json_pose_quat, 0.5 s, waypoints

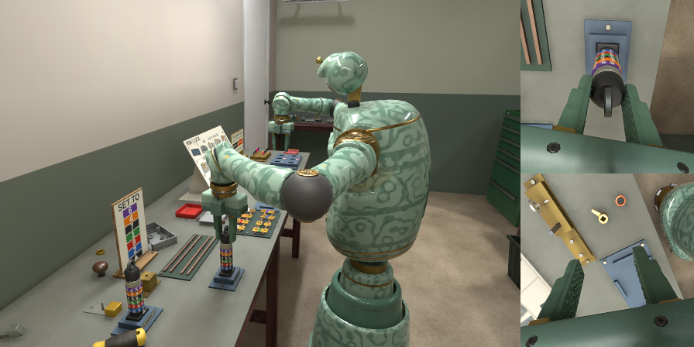R 395 -397 200, 0 0 -100, -97 26 0, 50. L 406 353 134, 0 -1 -100, -98 19 0, 30. Base. Camera 134 1109 558, 22 -93 -30, -97 -23 0
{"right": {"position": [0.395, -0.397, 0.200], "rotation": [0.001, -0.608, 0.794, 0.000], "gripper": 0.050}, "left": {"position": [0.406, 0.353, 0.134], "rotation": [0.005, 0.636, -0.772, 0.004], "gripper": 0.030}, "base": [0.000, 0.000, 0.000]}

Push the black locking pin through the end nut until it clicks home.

{"right": {"position": [0.395, -0.397, 0.199]}, "left": {"position": [0.406, 0.353, 0.141], "rotation": [0.002, 0.636, -0.772, 0.001], "gripper": 0.056}}
